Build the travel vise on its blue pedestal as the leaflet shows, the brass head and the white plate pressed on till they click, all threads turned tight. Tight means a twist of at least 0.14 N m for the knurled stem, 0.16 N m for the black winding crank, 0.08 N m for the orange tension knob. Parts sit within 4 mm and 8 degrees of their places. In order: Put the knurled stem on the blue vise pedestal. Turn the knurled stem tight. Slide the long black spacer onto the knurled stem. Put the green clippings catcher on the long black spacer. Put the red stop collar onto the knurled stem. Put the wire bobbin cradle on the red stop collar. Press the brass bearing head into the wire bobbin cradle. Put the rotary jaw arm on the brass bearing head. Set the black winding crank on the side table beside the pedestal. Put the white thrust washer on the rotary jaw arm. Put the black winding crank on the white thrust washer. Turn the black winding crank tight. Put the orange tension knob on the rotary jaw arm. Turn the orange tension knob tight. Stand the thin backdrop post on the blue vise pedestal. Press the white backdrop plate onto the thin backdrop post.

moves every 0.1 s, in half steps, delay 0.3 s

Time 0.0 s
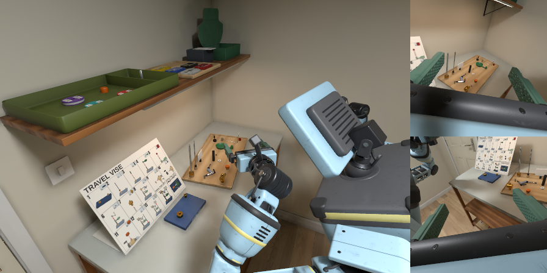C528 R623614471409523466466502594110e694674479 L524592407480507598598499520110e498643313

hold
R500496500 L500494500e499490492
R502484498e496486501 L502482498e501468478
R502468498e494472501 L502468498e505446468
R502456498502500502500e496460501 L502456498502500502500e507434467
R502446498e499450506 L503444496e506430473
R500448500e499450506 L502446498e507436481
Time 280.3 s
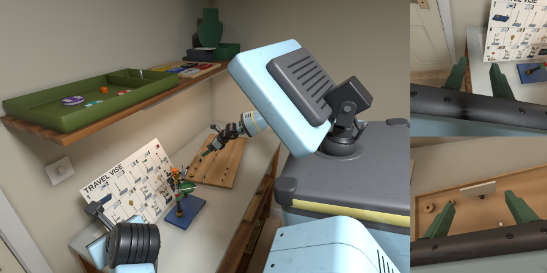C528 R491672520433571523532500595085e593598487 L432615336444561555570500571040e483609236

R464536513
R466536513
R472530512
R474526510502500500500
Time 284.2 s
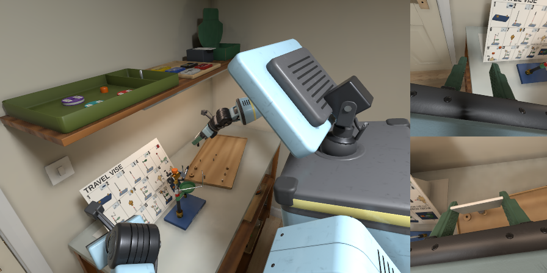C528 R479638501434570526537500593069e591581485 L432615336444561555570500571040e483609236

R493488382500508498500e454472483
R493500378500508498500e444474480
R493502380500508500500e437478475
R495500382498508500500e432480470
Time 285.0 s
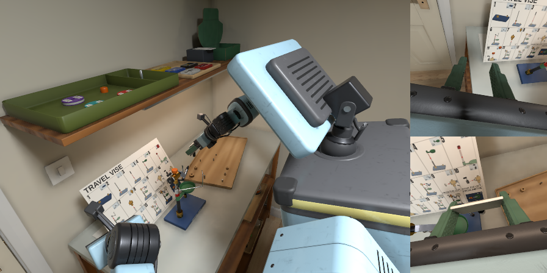C528 R476628451438571533547500588069e570571476 L432615336444561555570500571040e482609237

R499502490
R500500500
hold
R497500504
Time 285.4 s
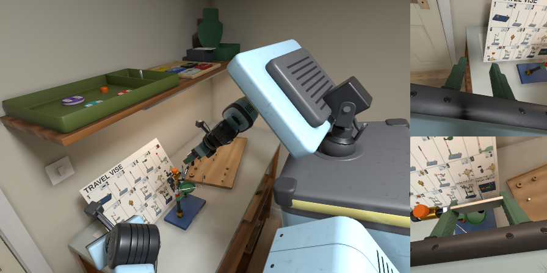C528 R476628440438571535549500587069e564570472 L432615336444561555570500571040e482609237

R484502510
R469504518
R460506523502500500500
R456506524
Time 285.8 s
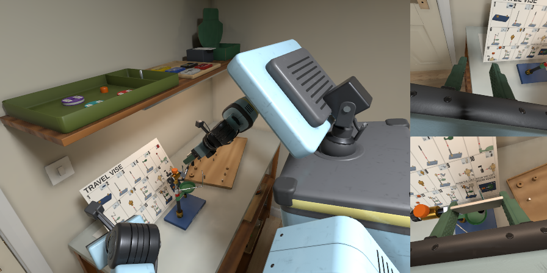C528 R475628441438571535549500587069e564570472 L432615336444561555570500571040e482609236

R460506523e485504492
R469504518
R484502510
hold
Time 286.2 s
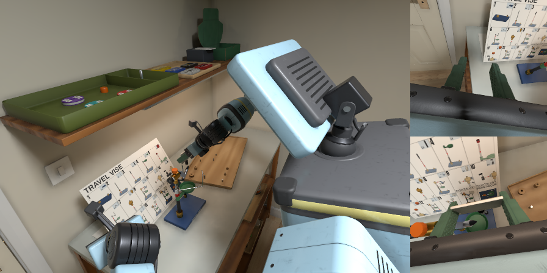C528 R466629446439571535549499587069e560572471 L432615336444561555570500571040e482609237

hold
hold
R500502500500502500500
R500506500
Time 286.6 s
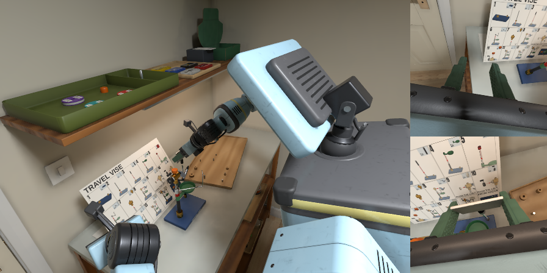C528 R463630447438570535549500587069e560572470 L432615336444561555570500571040e482609236

R500516498
R500524500
R500528500
R500526500
R500514500
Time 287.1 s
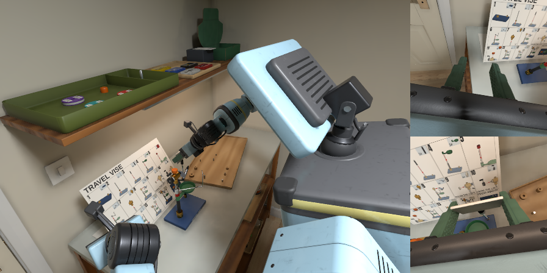C528 R463632447439570536550500587069e559574470 L432615336444561555570500571040e482609236

hold
hold
hold
R500510500
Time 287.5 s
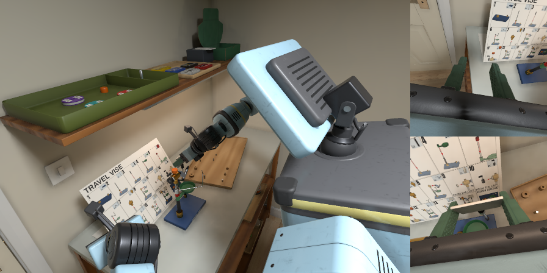C528 R463636447438570536550500587069e558576471 L432615336444561555570500571040e482609236

R500520500
R500528500
R502534500
R502534502
hold
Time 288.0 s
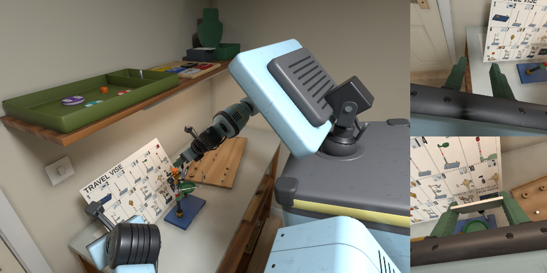C528 R463636447437569536550500587069e558577471 L432615336443561555570500571040e483609236

hold
hold
R499518504e496498497
R499504504e500490498
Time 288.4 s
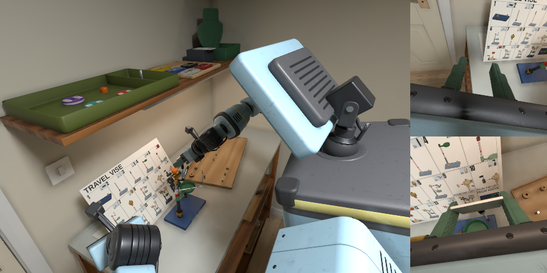C528 R464636447437569536550500587069e558577471 L432615336444561555570500571040e483609237

R499500504
hold
hold
hold
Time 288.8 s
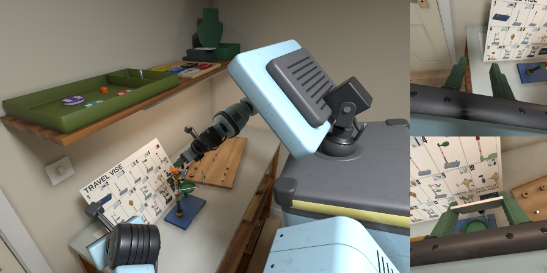C528 R463636447438570536550500587069e558576471 L432615336444561555570500571040e482609237

R500500500500500500519
hold
hold
hold
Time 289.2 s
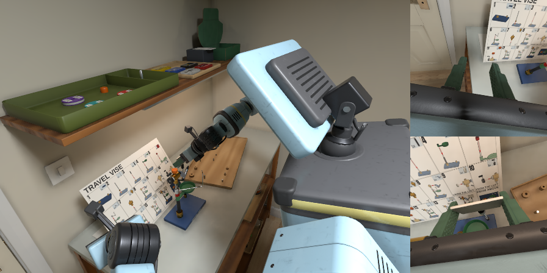C528 R463636447438570536550500587076e558576471 L432614336443561555570500571040e482609236

R502498498
R513486492
R528470486
R540456477
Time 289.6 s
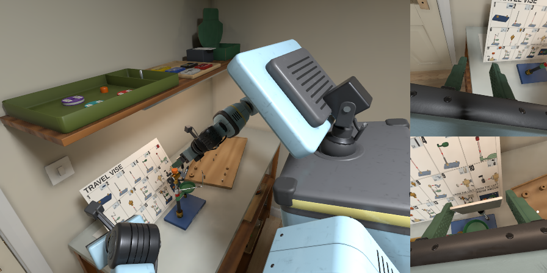C528 R464636447438570536550500587088e558576471 L432614336443561555570500571040e482609236

R548448473
R548446473e528462502
R544450474e525460497
R537460479
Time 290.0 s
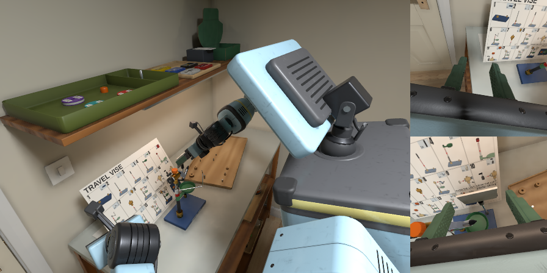C528 R472627443438570536550500587088e563571472 L432614336444561555570500571040e482609236

R526472486
R513486492
hold
hold
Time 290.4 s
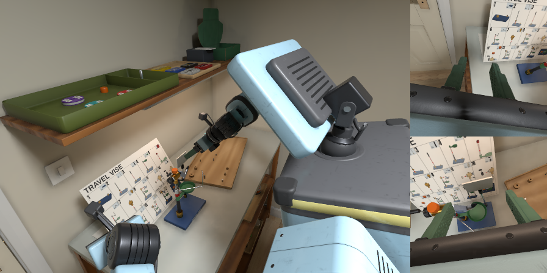C528 R480617438438570535550500587088e568564472 L432615336444561555570500571040e482609236

hold
R523490483495494489460
R550480465491488477460
R572476450490480470460
R579490441488470468500e533482507
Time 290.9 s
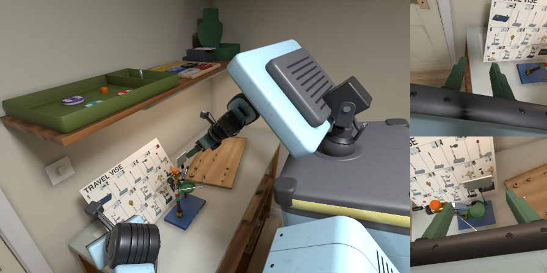C528 R481617437439571535549500587087e569563472 L432615336444561555570500571040e482609236

R553534455492460483500
R518580474495454503500
R493604491498456516500
R482596499501462522500e519578535
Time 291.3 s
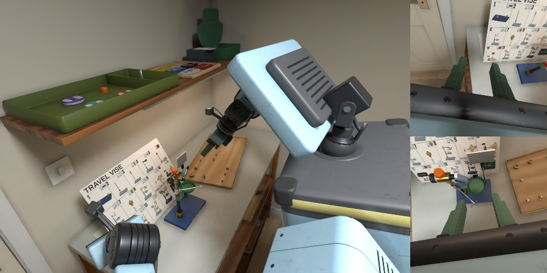C528 R496614426449584519532498595040e575561474 L432614336443561555570500571040e483609236

R482576499501470520500e517562525
R488554498500478516500e514546516
R494528499e509526509
R498510502500496502500
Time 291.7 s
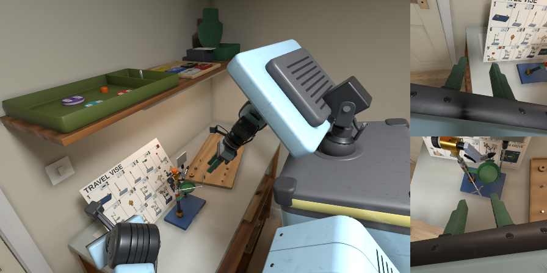C528 R494634424437578501502500600040e579577481 L432615337444561555570500571040e482609237

hold
hold
R493518507
R486536514
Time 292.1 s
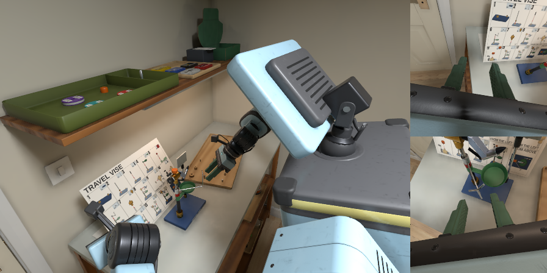C528 R493640424433574496494500600040e580581482 L432614336443561555570500571040e482609236

R484544516
R484544516e492522501
R484544516e490520499
R482542516e490524499
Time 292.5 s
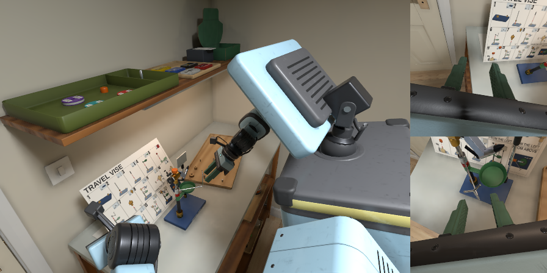C528 R491645426433574496494500600040e579585483 L432615336444561555570500571040e482609236

R484544516e490526499
R483546518e492526499
R483544518e490524499
R484542516
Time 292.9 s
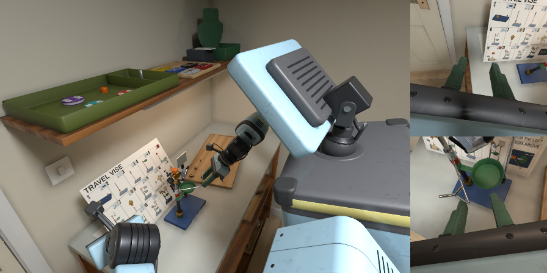C528 R487654430433574496494500600040e577590482 L432615336443561555570500571040e482609237

R484544514
R482540516
R483544518
R483544518e489522494
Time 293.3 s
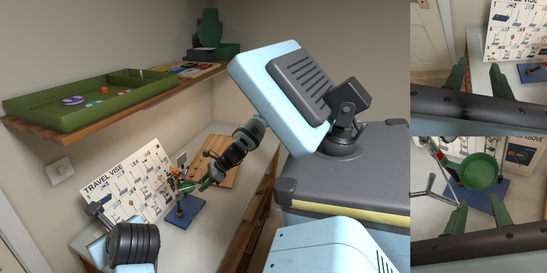C528 R483664433434575496494500600040e574595482 L432615336444561555570500571040e482609237

R484542516e487520492
R482542516e487522492
R484544516e489524492
R484544516e489526492
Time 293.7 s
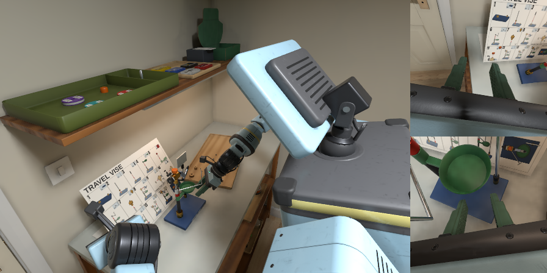C528 R480674437433575496494500600040e572601481 L432614336443561555570500571040e482609237

R484536514e489522494
R488530512e491518495
R490518513e495510495
R490506511e496502497
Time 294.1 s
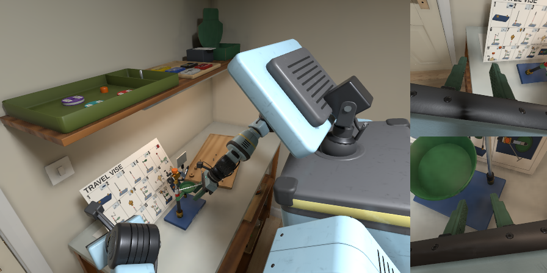C528 R476683440433575496494500600040e569606479 L432615336444561555570500571040e482609237

R492506511e494500497
R492502511e496498499
R490498513e496494499
R492502511e496496499
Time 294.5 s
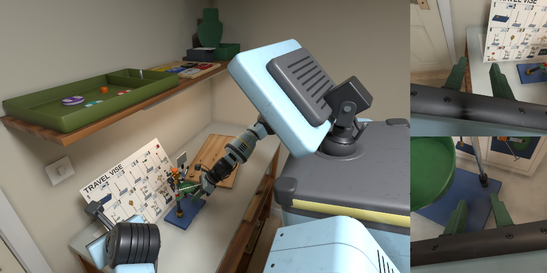C528 R474687443433575496494500600040e568607478 L432615336444561555570500571040e482609237

Re498498500
R498498502
hold
hold
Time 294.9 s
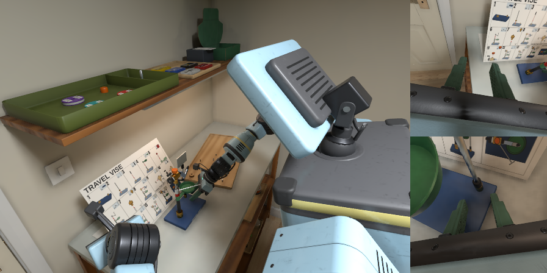C528 R472687445433575496494500600040e567606478 L432615336444561555570500571040e482609237

R519486509
R540470518
R551462524
R553462526e555466522
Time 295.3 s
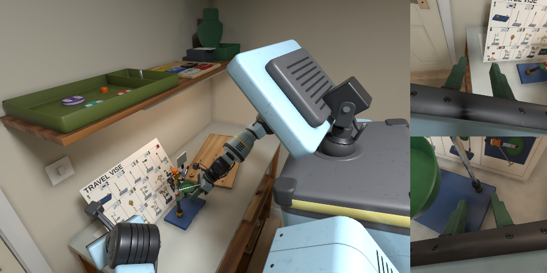C528 R473686446433575496494500600040e569605479 L432615336444561555570500571040e482609237

R549458525e560468521
R545454525500500502500e568482518
R543452526499500504500
R540444528499500504500
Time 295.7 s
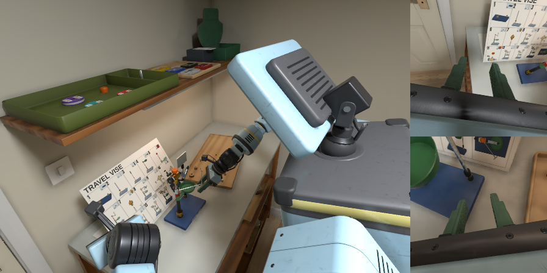C528 R484677452433574496494500600040e582599484 L432614336443561555570500571040e482609236

R542434530499500506500
R543420537499500508500
R543414540499500510500
R543410540499500510500
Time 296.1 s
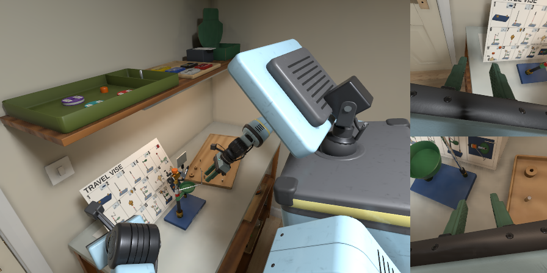C528 R494664458430572496494500600040e598594487 L432615336444561555570500571040e483609236

R545410541499500510500
R544408543499500510500
R544410543501500510500
R543412540501500510500
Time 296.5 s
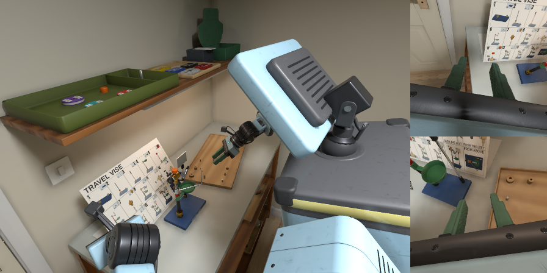C528 R504644467425566496495500600040e618590486 L432615336444561555570500571040e483609236

R541416538499500510500
R537420536499500508500
R530438529499500506500
R521458519499500504500
